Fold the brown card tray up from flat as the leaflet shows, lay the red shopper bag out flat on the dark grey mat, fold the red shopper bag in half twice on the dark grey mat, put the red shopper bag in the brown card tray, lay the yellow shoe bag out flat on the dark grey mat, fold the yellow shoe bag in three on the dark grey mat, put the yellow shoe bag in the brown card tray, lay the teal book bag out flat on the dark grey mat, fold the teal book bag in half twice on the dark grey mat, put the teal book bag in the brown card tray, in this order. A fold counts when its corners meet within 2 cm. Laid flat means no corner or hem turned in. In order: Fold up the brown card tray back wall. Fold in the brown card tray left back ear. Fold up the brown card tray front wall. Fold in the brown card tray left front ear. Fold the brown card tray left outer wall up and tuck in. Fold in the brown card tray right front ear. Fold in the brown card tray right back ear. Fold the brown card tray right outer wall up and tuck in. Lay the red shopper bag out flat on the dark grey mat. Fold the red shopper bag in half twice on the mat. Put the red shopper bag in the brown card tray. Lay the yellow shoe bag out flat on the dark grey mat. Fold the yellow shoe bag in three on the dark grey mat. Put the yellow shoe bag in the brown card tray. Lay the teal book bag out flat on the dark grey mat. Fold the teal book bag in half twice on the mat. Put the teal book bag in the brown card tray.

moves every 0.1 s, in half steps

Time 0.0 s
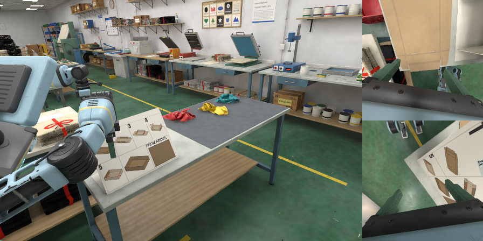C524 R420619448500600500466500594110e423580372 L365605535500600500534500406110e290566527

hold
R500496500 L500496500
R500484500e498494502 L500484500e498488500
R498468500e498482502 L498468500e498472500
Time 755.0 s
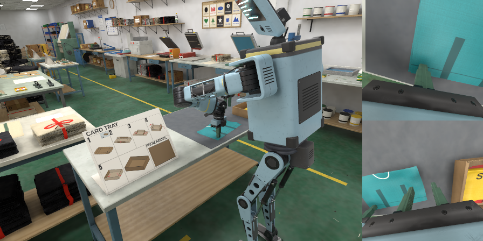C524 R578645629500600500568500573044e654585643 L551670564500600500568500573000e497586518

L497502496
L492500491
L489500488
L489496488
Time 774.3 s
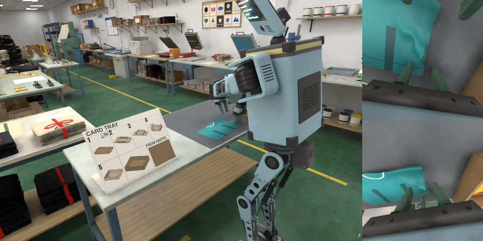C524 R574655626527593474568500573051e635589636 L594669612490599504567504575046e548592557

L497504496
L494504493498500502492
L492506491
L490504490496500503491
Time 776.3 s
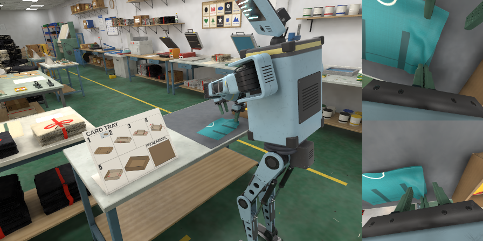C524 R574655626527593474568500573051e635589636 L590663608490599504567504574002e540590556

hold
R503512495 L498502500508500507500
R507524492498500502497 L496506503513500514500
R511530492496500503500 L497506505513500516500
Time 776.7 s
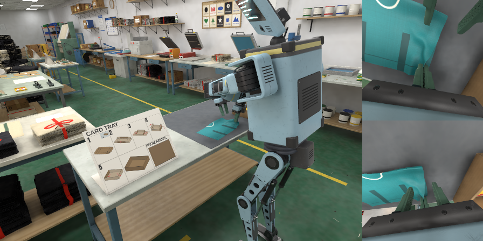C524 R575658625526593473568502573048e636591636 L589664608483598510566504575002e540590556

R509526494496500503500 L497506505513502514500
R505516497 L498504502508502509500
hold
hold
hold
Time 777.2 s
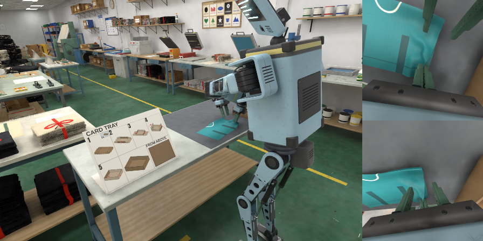C524 R576661624526593472568503573048e637593636 L589664609478597515567504574002e542589557

R493516508500502502500
R486532513499504504500
R489534508
R496530503
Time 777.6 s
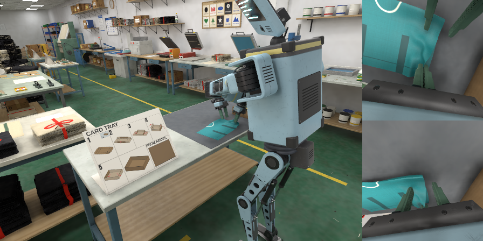C524 R574666626523593471569505572048e635595634 L589664609478597514567504574002e542589557

R500526500
R500520500
hold
R500506500
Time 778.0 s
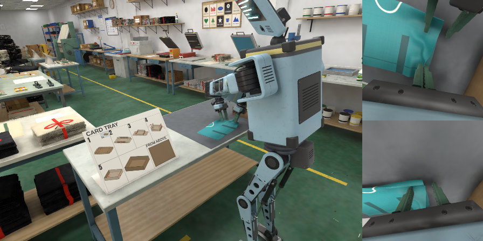C524 R574670626524593471569505572047e634596633 L589664609478597514567504574002e542589557

hold
hold
R498506498500500502496
R495506495498500502488
R492506491497500505500
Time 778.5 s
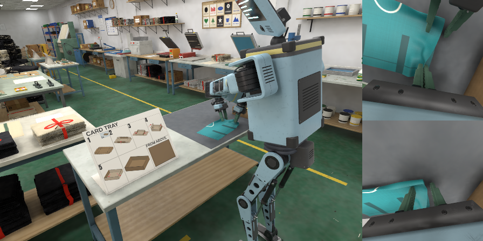C524 R573670626523593472569505572036e634596633 L589664609478597514567504574002e542589557

R492506489497500505490
R489506488497500505500
R492506489496500503490
R489506488
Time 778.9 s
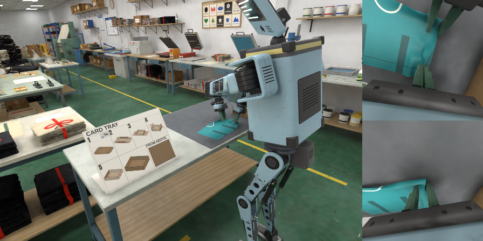C524 R572670625521593470569507572020e634597632 L589664609478597514567504574002e542589557

R492506489498500502491
R491506488498500502491
R491508488498500500495
R491506488498500500495
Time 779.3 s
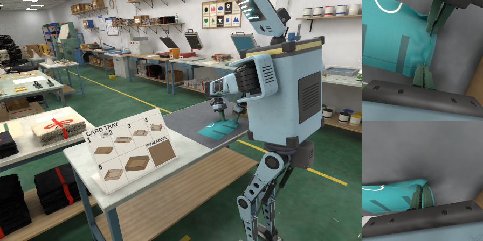C524 R571670623521593470569508572005e633597632 L589664609478597514567504574002e542589557

R494508491
hold
R497504496
R497486496502500500500
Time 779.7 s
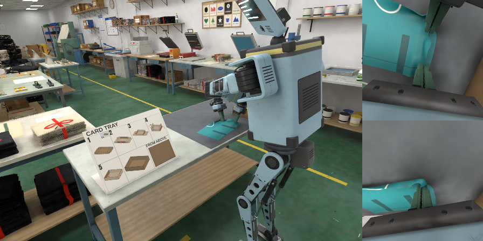C524 R570670622521593469569508572002e632597631 L589664609478597514567504574002e542589557

R499466496504500497500
R500452500505500497500
R500454500505500495500
R500472500
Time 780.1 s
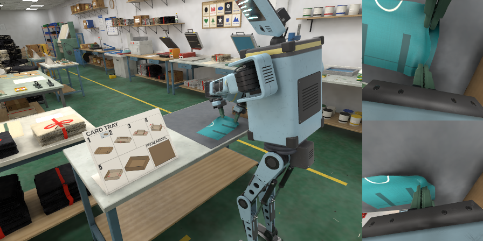C524 R570661622523593473569504572002e632593634 L589664609478597514567504574002e541589557

hold
hold
hold
R503482493492500493500
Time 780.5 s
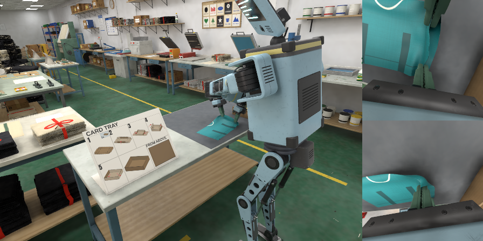C524 R570660622525593472569503572002e632592634 L589664609478597514567504574002e541589557

R505466487485500485500
R505458487482500481500
R505462487484498483500
R502476491490498490500
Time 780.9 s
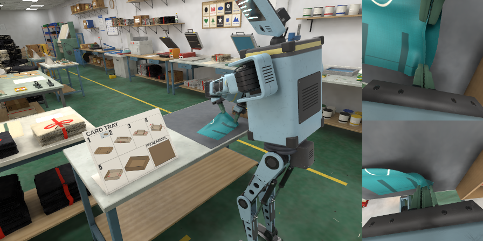C524 R571651619536585462569504572002e627590632 L589664609478597514567504574002e542589557

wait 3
R500500500
hold
hold
L505498503498500498510
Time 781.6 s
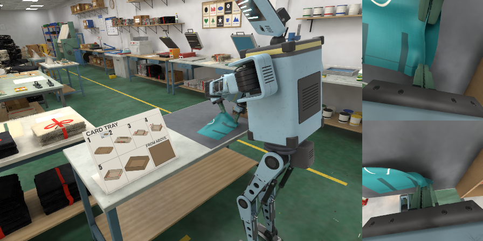C524 R571651619536585461569504572002e627590632 L589664609478597514567504574002e541589557

L508496507497500495520
L510496508497500495500
L509494506495498495513
L509492506495498495500
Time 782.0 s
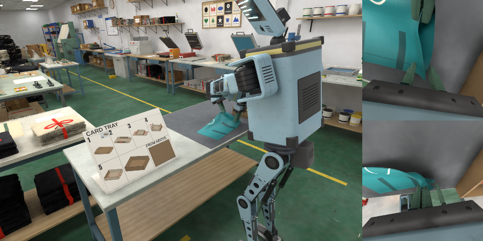C524 R571651619536585461569504572002e627590632 L591663610481598511566504575032e543589557

L507492505497500495511
L505492505497500495500
L505492505495500495511
L507492505495500495500
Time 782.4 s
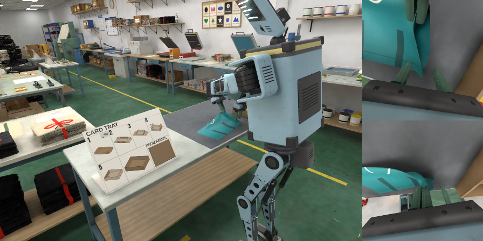C524 R571651619536585461569504572002e627590632 L592661611486599508567504574054e544589558

L505492503497500496500
L502494502498500498500
hold
hold
hold
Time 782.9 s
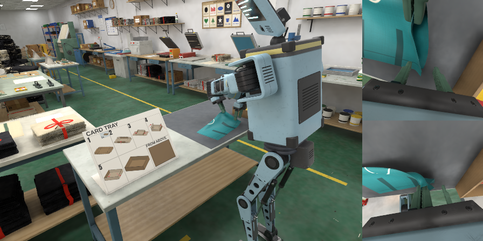C524 R571651619536585461569504572002e627590632 L593660612487599506567504574054e544588558

L489516504497504496497
L479532508497506495500
R500500500 L483536508497504496500
L495532503
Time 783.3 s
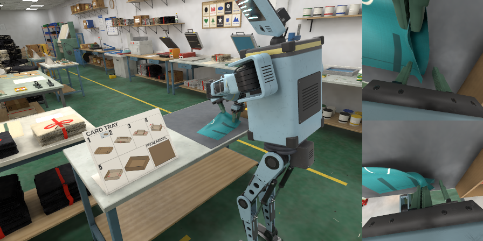C524 R571651619536585461569504572002e627590632 L590666613489599505569504572051e544591557

L500524500
L500520500
hold
L500504500
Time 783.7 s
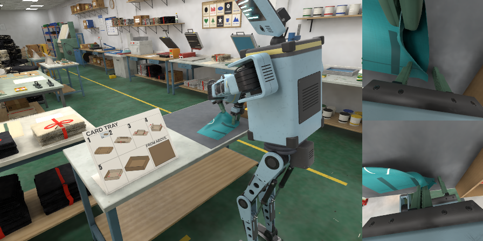C524 R571651619536585461569504572002e627590632 L590669613490599505569504572051e545592557

hold
hold
L497504496498500500495
L492504493498500500487
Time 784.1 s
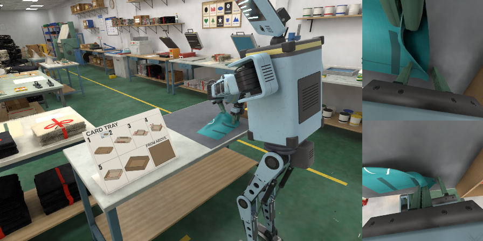C524 R571651619536585461569504572002e627590632 L590669613490599505569503572042e545593557

L490504490
L487504488496500503490
L487504488
L490504490497500505490
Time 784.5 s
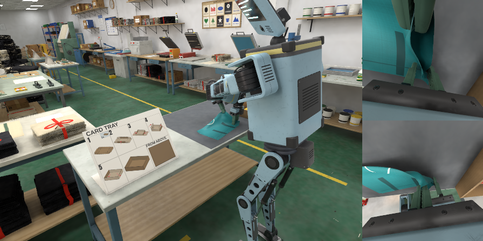C524 R571651619536585461569504572002e627590632 L588669611490599504569504572029e543592556

L490504490495500507500
L490502490493500506490
L488504490493500506490
L490502492493500506495
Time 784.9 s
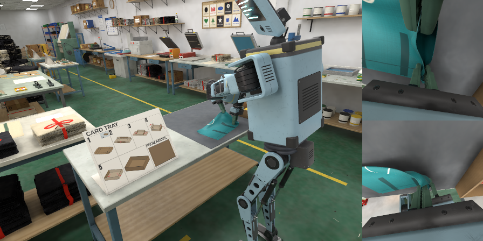C524 R571651619536585461569504572002e627590632 L587669610486599500569510572011e543592556

L490502492495500505495
L492504491498500502495
hold
L495502497
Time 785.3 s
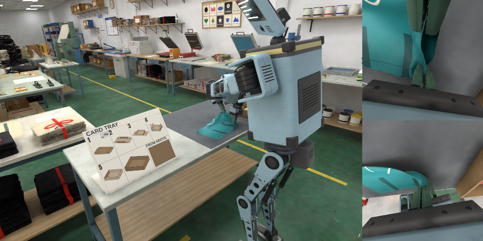C524 R571651619536585461569504572002e627590632 L586669609485599499569512572005e543592556

L498488498502500498500
L498474498505500495490
L498466498509500492500
L500466502509500492500
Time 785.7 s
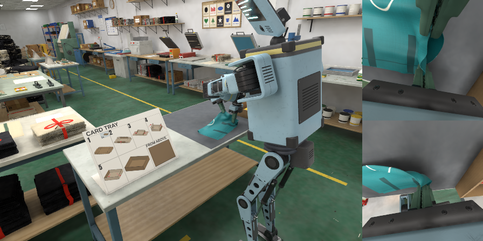C524 R571651619536585461569504572002e627590632 L585664608489599503569506572002e538590556

L500478502
hold
L500498500
hold
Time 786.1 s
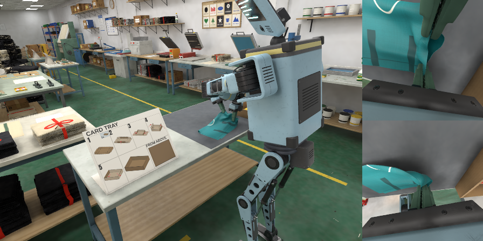C524 R571651619536585461569504572002e627590632 L585662608490599504569504572002e536588555

R496498499 L497496496502500500500
R480486492502500502500 L492472481505500497500
R464474483503500504500 L484446464509498494500
R454470475503500505500 L476440454511498492500
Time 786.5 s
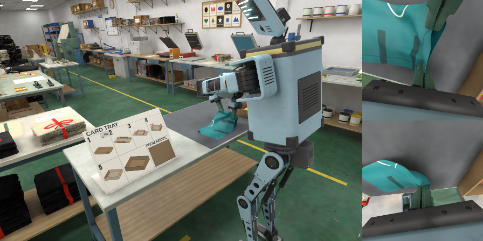C524 R566647616535586462569504572002e624588631 L583654603492599509569498573002e529585553

R452472465506500507500 L469446451512500489500
R450476457506500509500 L463452450514500487500e418490441
R449482451506502511500 L459462449518498486500
R448492447509502512500 L455476448519498484500
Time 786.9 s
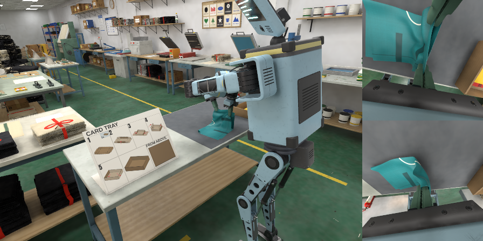C524 R554642607528590466569505572002e617586627 L574644592502598522568483572002e511582540

R446498448511500514500 L452488447521498483500
R449514449509500512500 L454506446523498483500
R451528449509500512500 L455520448523498483500
R453542452509500512500 L458534454519498484500
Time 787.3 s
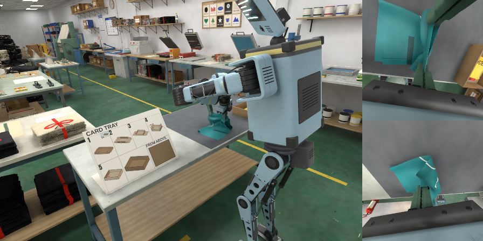C524 R545645597521594472569506573002e610586621 L565645582513592536564465569002e496585517

R456550454506500511500 L460546455518498486500
R459558460506500509500 L465554458516500489500
R464562465506500509500 L470558461514500491500
R472558471 L475554468509500494500
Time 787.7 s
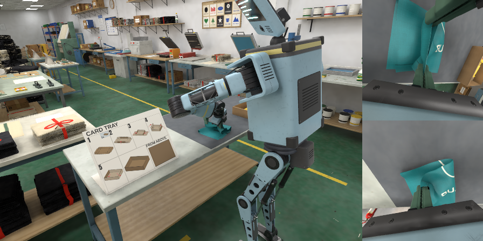C524 R536657587514596476568508573002e603591611 L557656573520586547559451564002e492591495

R477548480503500504500 L481546477505500497500
R483538487503500504500 L484538483502500498500
R488530490 L489530486
R493518495 L494518493
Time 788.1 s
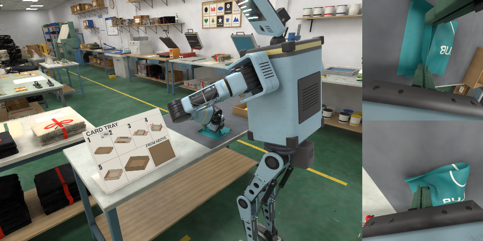C524 R532666583513597477568508573002e600594603 L552665569522584549558448563002e492593488

hold
hold
hold
R500502502500500500507 L502502500
R500500502500500500512
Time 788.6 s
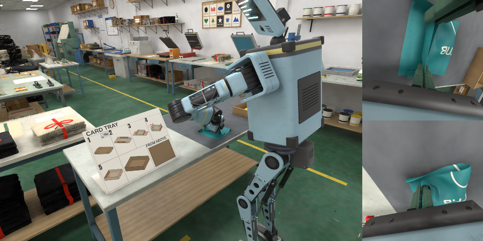C524 R531666583512597477568508573005e599594602 L552665569522584549558448563002e492593487

R500498498
R498496498498500502500
R488496490492500512500
R478494482486502521500
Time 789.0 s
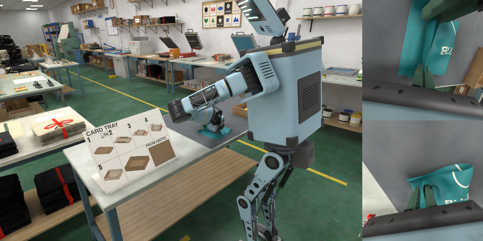C524 R530666582509596475567513573014e600594603 L553665569522585549558449563002e492593488

R476482484484502522500
R478470494487500515503
R487456507493500506503
R498448521498500498500
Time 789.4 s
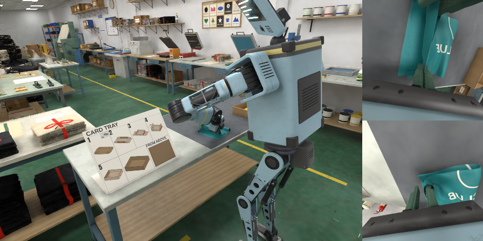C524 R526660580498594466566526570017e603594608 L552665569522585549558449563002e492593488

R509442535503498493500
R520446547508498490500
R536460564514500489500
R552474581517500492503
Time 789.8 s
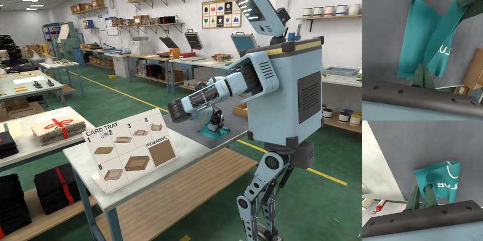C524 R530651586504595469567521572017e605589614 L551664570521584550559448562002e492593488

R565482595519500494503
R570488602521502494500
R570488610523502493500
R566486601519502494500
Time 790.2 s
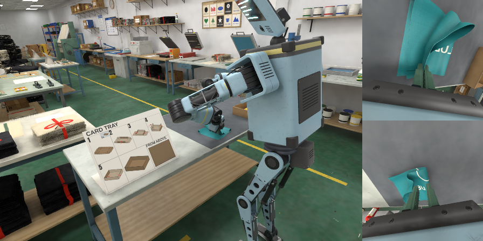C524 R546648607509598482568507573020e618586628 L553665569522584549559449563002e492594488

R543498548511498496500
R516500517
hold
hold
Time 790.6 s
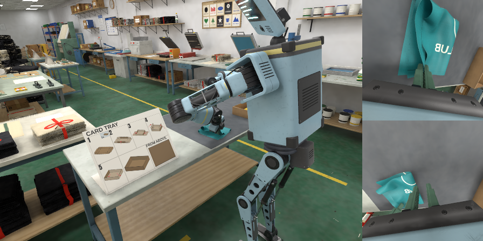C524 R552647613511598487568502573020e622584631 L553665569522585549558449563002e492594488

hold
hold
hold
hold
hold
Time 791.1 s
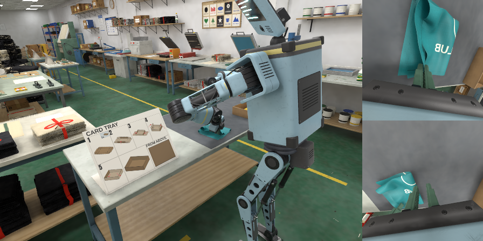C524 R552647613512598487568502573020e622584631 L553665569522585549558449563002e492594488

L512500508500502498500
L523500514498502498500
L523506514496502499500
L518512508
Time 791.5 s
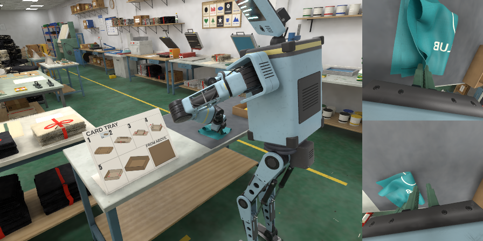C524 R552647614512598487568502573020e622584631 L557666571524585547559449563002e493595492

L511516504500500498500
L504514501
L498508500
L498506500
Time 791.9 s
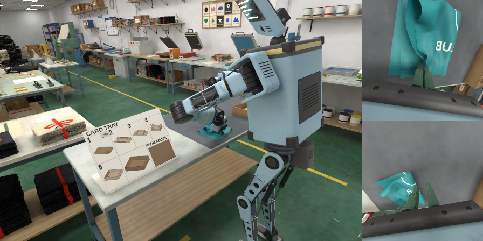C524 R552647613512598487568502573020e622584631 L558668572524585547558448563002e494597492

hold
hold
hold
L491504498e496490501
L484502493
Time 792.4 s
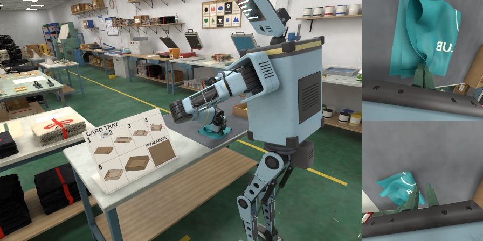C524 R552647613511598487568502573020e622584631 L557667571524585547558448563002e494596493

L480502490
L479502488
R500500500 L478502490
L480502492
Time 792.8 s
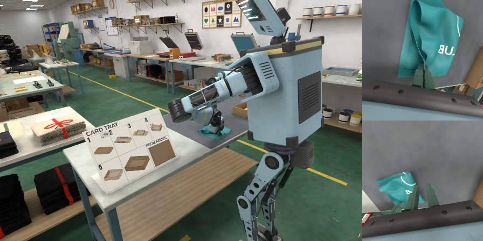C524 R552647613511598487568502573020e622584631 L553668569525585547558448563002e492593489

L487502495
L493502497
hold
hold
R505496523 L500494500
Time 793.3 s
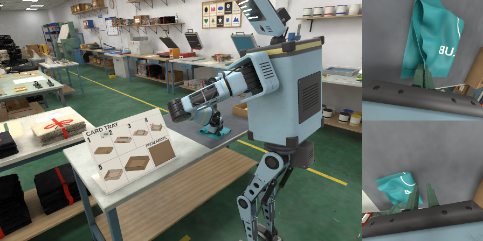C524 R552648613511598487568502573020e622584631 L552668569524585547558448563002e492593488

R510490547 L500484500
R512488557 L502480502
R513490551 L505478503
R508494531 L511468512
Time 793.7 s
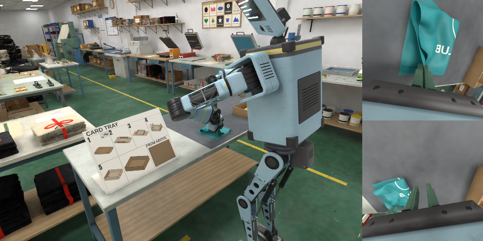C524 R554645624512598487568502573020e625582634 L552664569524585547558449563002e491591488

R502496510 L519456521
L526456527500502498500
L527464529501502496500
L529470531505502493500
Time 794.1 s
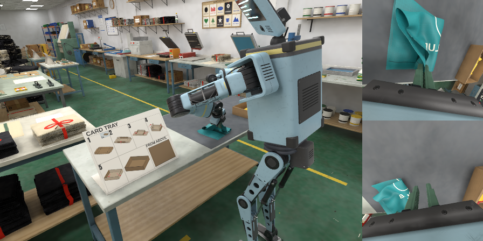C524 R555645626511598487568502573020e626582634 L557655574526584547558448562002e491589494

L531476532506502491500
L532480534506502491500e505502532
L529484531506502491500
L518490519
